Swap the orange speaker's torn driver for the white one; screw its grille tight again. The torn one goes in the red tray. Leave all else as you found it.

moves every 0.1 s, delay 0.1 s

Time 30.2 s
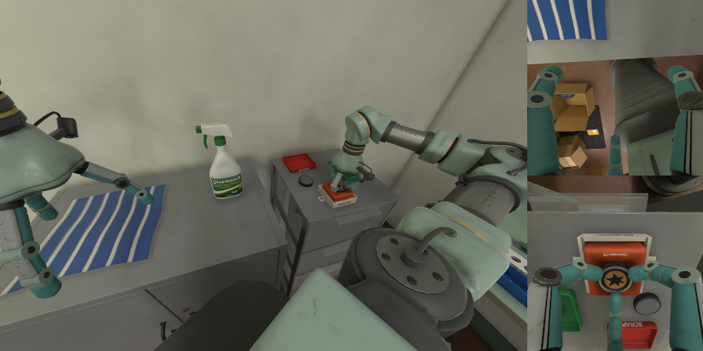C539 R567608370499600500402499521038t500474634i523514634m476514634e615552318 L435555289500600500571500570142t500582647i571459647m429459647e392508234

Rt500503497
Rt500505498i494497497
Rt500506498i493497497m507497497
Ri492496496
Rt500507497i491495495m508496496
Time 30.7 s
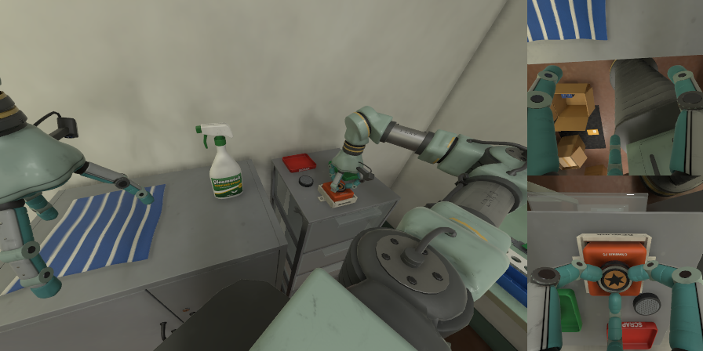C539 R567608370499600500402499521038t500473633i523513633m476514633e615552318 L435555289500600500571500570142t500582647i571459647m429459647e392508234

Ri490495495m509495496
Rt500508496i490494494m510495495
Ri489494494m511494494
R500496499
R500490499t500509496i487493493m512493494
R498480503t500510495i487493492m513493493
R494469509i486492492
R488468522t500511494i485492491m515492491
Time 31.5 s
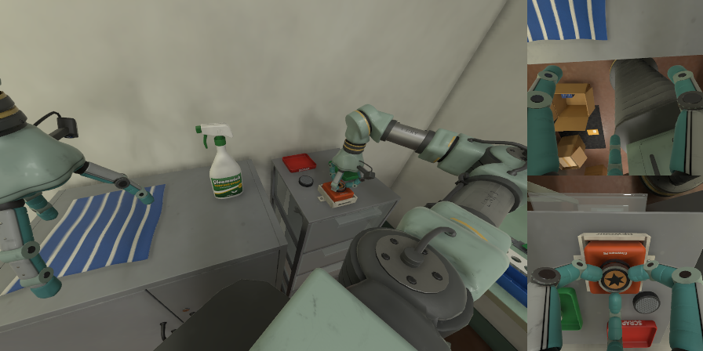C539 R567606371499600500402499521038t500474633i523513633m476514633e615552318 L435555288500600500571500570142t500582647i571459647m429459647e392508234

R480477537
R472488550t500512494i484491490m516491491
R468496558i483490489m517491490
R467500561t500513493m517491489
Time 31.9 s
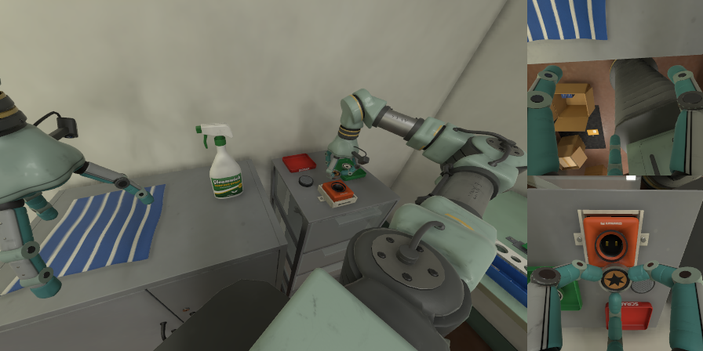C539 R561599382499600500402499521037t500474633i523513633m476514633e605552332 L435555289500600500571500570142t500582647i571459647m429459647e392508234

R466501561m518490489
R466501561t500514492i481489487m518490488
R466501561t500515492m519489488e436506547 Le501500501
R467503560t500515491i480489486m520489487
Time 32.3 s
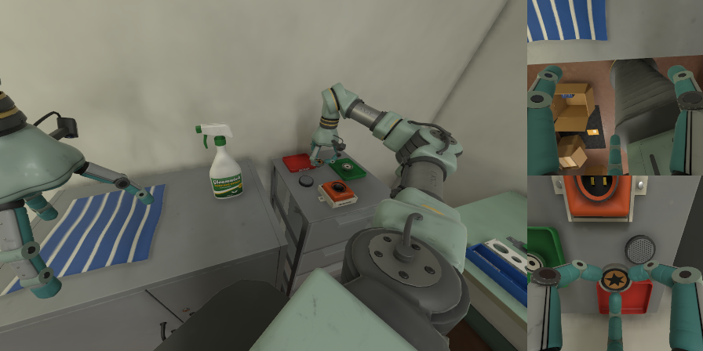C539 R551600401499600499402499521037t500474633i523513633m476514633e588555346 L435555288500600500571500570142t500582647i571459647m429459647e392508233

R468507559t500516491i479488486m520489486
R474512549i479488485m521488486
R482518533t500517490i478487484m522488485
R491517517
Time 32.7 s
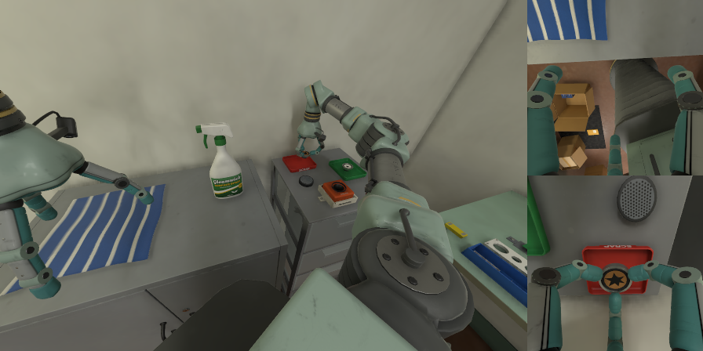C539 R542602416499600499402499521037t500474633i523513633m476514633e573555354 L435555288500600500571500570142t500582647i571459647m429459647e393507233

R497512506
hold
hold
hold
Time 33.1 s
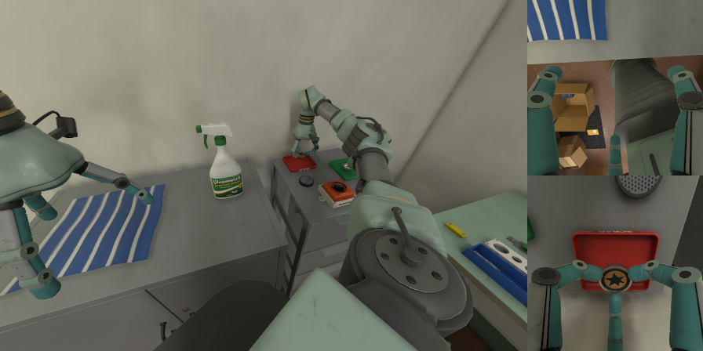C539 R540607421499600500402499521037t500474633i523513633m476514633e567557356 L436555288500600500571500570142t500582647i571459647m429459647e393507233

hold
hold
R500507498
R500515498
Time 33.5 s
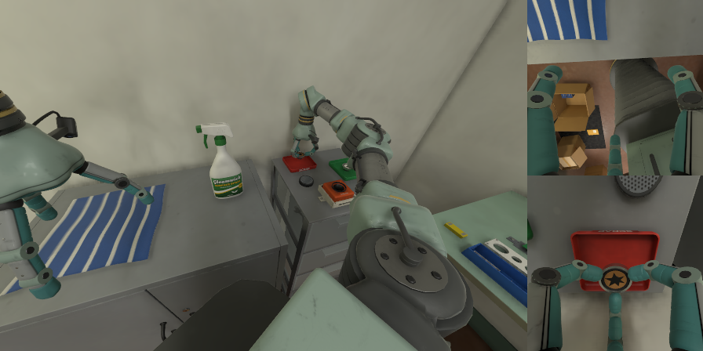C539 R540607421499600500402499521037t500474633i523513633m476514633e568557356 L435555288500600500571500570142t500582647i571459647m429459647e393507233

R500521498
R500521498t500513493i482490489m517490489
R500514498t500505498i493496497m506496497
R500507498t500499500i501500500m499500500
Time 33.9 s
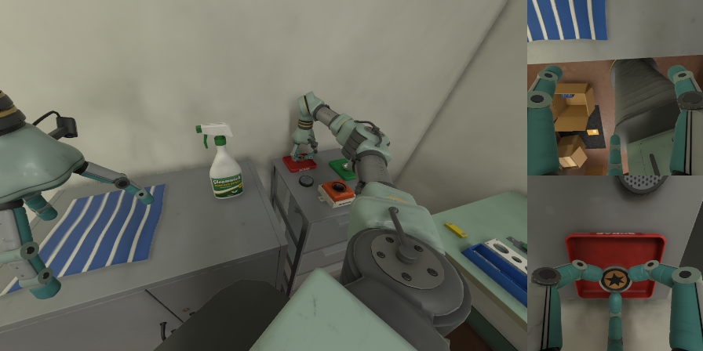C539 R540612421499600500402500521037t500474633i523513633m476514633e568559356 L435555288500600500571500570142t500582647i571459647m429459647e393507233

Rt500498500i502501500m498501500
Rt500496500i503502500m497502500
Rt500494501i506504502m494504503
Rt500493503i506504503
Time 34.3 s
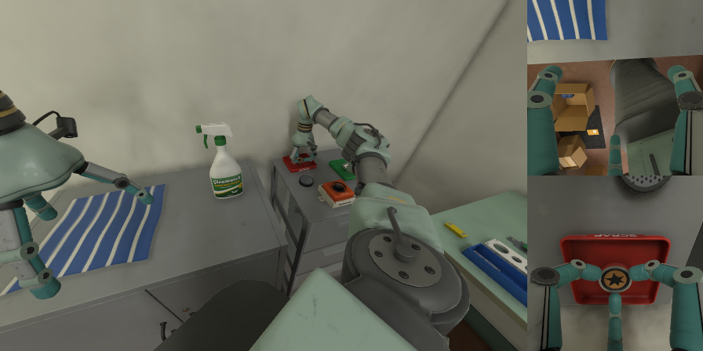C539 R540614421499600500402499521041t500472634i525514633m475515633e568560356 L435555288500600500571500570142t500582647i571459647m429459647e393507233

hold
hold
hold
R500490498t500501499i499500500
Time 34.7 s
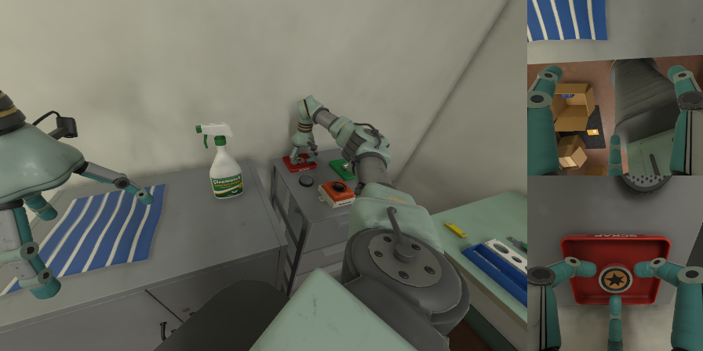C539 R540614421499600500402499521054t500465637i530517636m470518636e568560356 L435555288500600500571500570142t500582647i571459647m429459647e393507233

R502482498t500501498i499499499m501499499
R514473495
R529470491t500501499i499500500m500499500
R546476487t500503499i496498499m503498499
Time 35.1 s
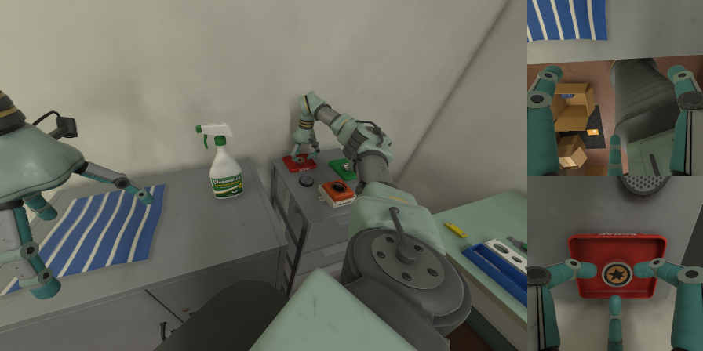C539 R541610421499600500402499520052t500466635i530517635m471517635e569559356 L435555288500600500571500570142t500582647i571459647m429459647e393507233

R558485484t500501499i499499498m501499498
R565493482t500501501i497498499m503499499
R568496482t500504499i494496497m506497497
R568497481t500501499i500501500m500501500
